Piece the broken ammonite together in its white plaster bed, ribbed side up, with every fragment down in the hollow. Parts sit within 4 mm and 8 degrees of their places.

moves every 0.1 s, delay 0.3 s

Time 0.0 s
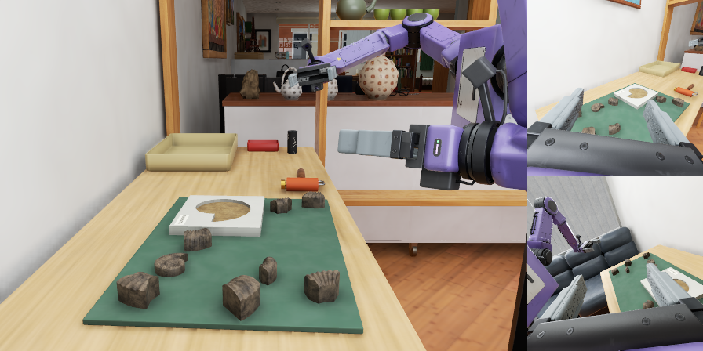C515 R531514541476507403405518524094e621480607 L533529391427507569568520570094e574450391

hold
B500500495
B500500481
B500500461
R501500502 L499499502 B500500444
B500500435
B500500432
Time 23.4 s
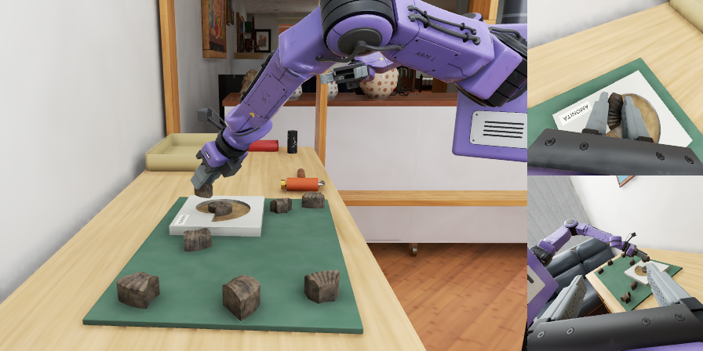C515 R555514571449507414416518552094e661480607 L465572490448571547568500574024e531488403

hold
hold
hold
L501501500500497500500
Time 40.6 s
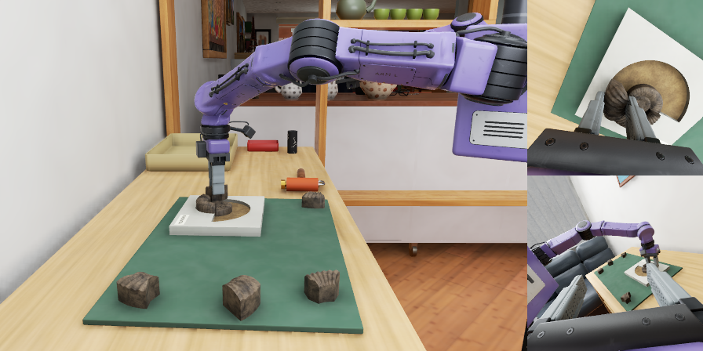C515 R555514570449507414416518551094e661480607 L472581506499600500528500404035e524499445

L498500498500496499500
L497501496500492499500
L497502495500490499500
L498504496500492500500
L499505498
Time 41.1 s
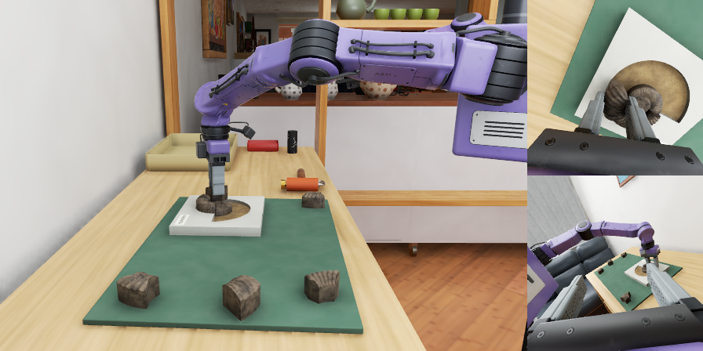C515 R555514570449507414416518551094e661480607 L472581506500600500530500404035e524499445

L499506499
L500506500
L500505500
L500504500
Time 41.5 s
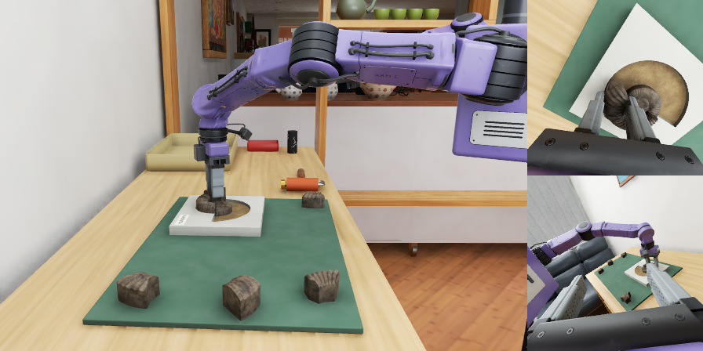C515 R555514570449507414416518551094e661480607 L471582505500600500537500407035e524500445

hold
hold
hold
L500501500500500500510
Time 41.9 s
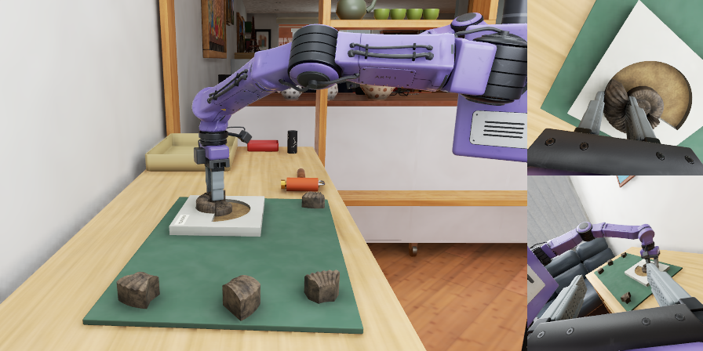C515 R555514571449507414416518551094e661480607 L471584505500600500538500407035e523501445

L500501500500500500509
hold
hold
L501496500
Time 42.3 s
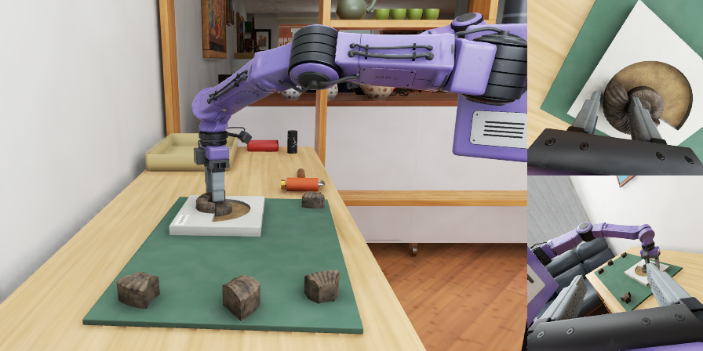C515 R555514570449507414416518551094e661480607 L471584505500600500537500407044e523501445

L502484500
L508472501500501500500
L523464503500504500500
L542466505500509500516
L560476507500514500500
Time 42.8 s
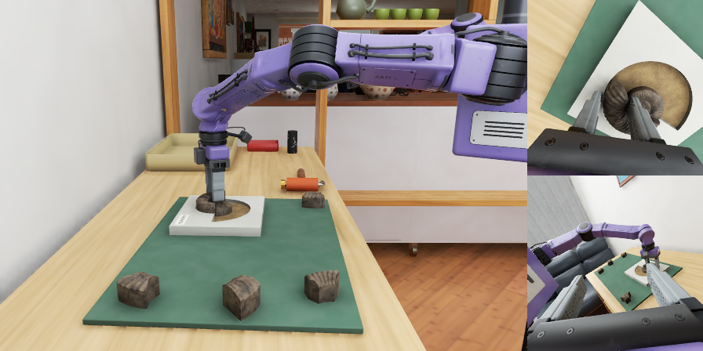C515 R555514571449507414416518551094e661480607 L471584505500600500537500407044e523501445

L572487508500519500500
L579495509500522499500
L581499510500524499500
L581500510500525499500
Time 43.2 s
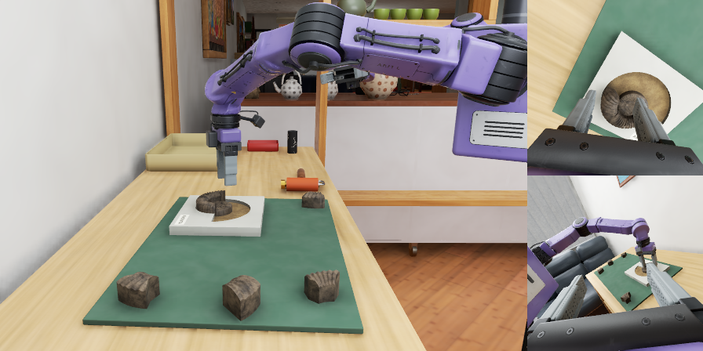C515 R555514570449507414416518551094e661480607 L481573506499600500531500405060e524492439

L580501509500524499500e504486500
L575503508500521499500
L567506506500518499500
L556511504500513499500
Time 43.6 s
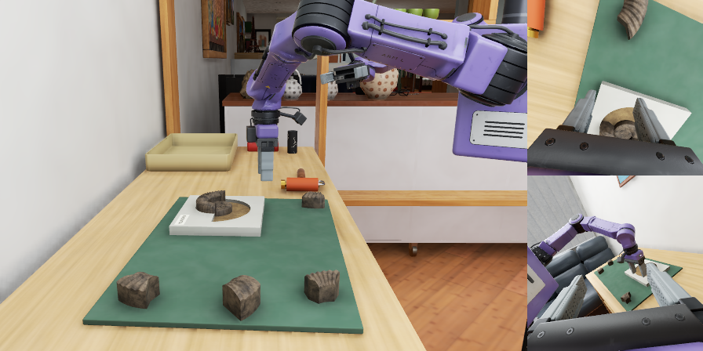C515 R555514570449507414416518551094e661480607 L505572509500600500507500400060e525486433

L543514502500510500500
L527511501
hold
hold
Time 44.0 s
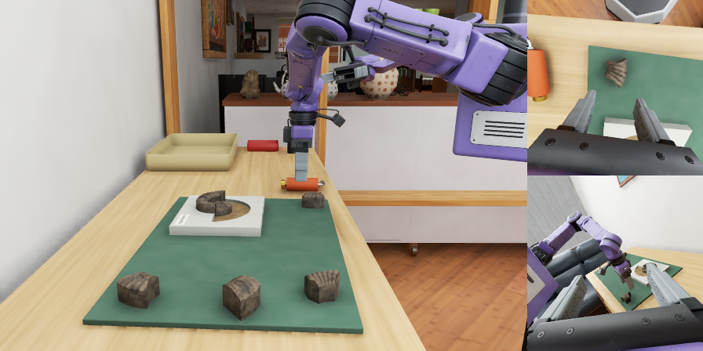C515 R555514571449507414416518551094e661480607 L526574511500600500487500401060e526483435

hold
hold
L500513500
L500525500500500499500
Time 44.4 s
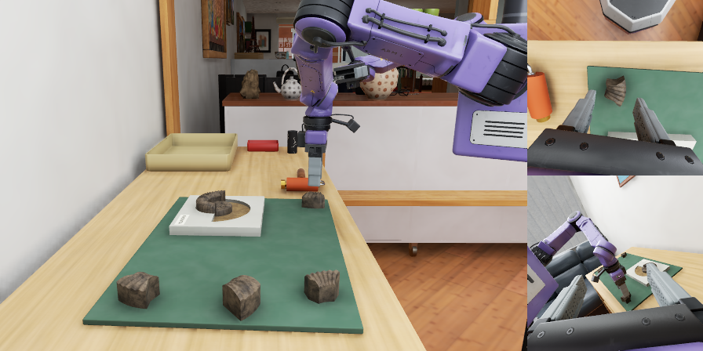C515 R555514571449507414416518551094e661480607 L533576511499600500482500402060e526484436

L500533499
L500531499
L500521499500500500500
hold
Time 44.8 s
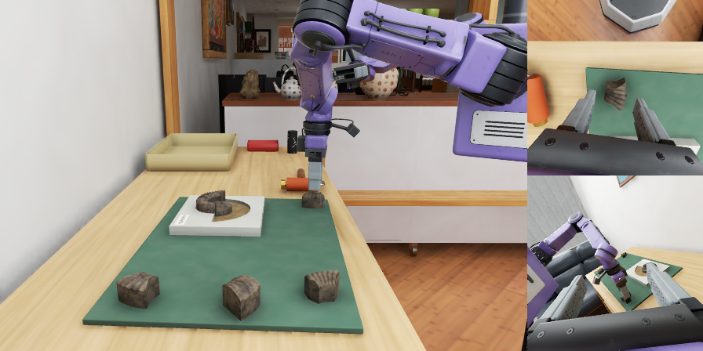C515 R555514570449507414416518551094e661480607 L533580511500600500482500402060e525485437

hold
hold
hold
L500500500500500500460
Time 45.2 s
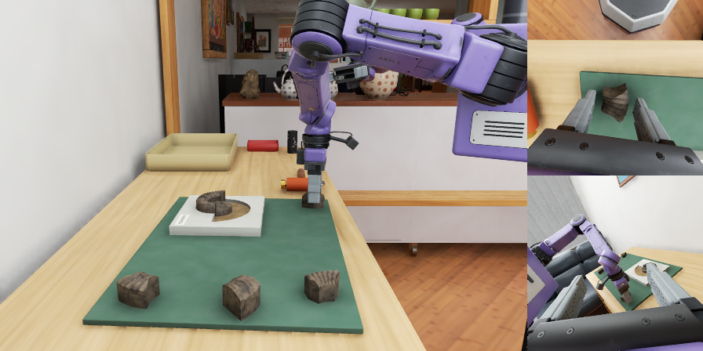C515 R555514570449507414416518551094e661480607 L533587511500600500482500402060e525489439

L500500500500500500460
L500500500500500500460
L500500500500500500490
L500500500500500500490
L500500500500500500490
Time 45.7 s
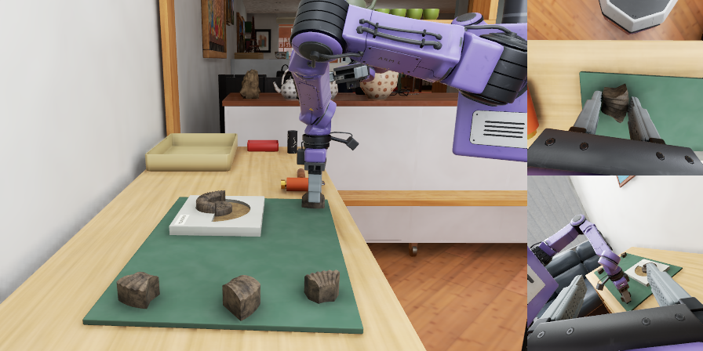C515 R555514570449507414416518551094e661480607 L533587511500600500482500402039e524489439

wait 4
L500489500
L500477500500499500500
L500461500500495500500
L500451500500489500500
L497449499500477500500
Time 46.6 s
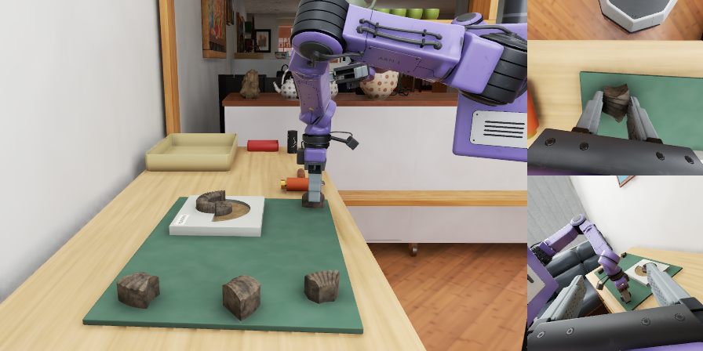C515 R555514571449507414416518551094e661480607 L533586511500600500482500402039e525489439

L493452499500466500500
L484462498500457500500
L476472496500452499500
L470483495500450499500
